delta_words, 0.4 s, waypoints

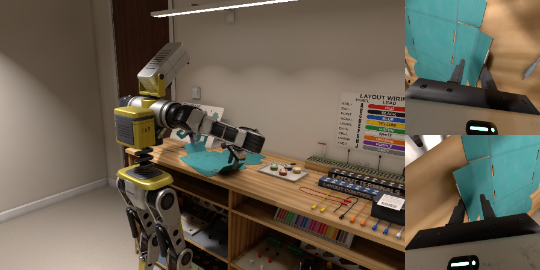R 154 586 1560, -22 90 38, -44 -44 78, 34. L -55 585 1931, 22 90 -39, -44 44 78, 35. Base. Camera 647, 0 26 97, 100 1 0

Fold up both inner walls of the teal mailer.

R right 2 down 1 near 4 tipaway 8 tipleft 4 close 16 L left 2 down 1 away 3 tipnear 7 tipright 4 close 17 B500500500
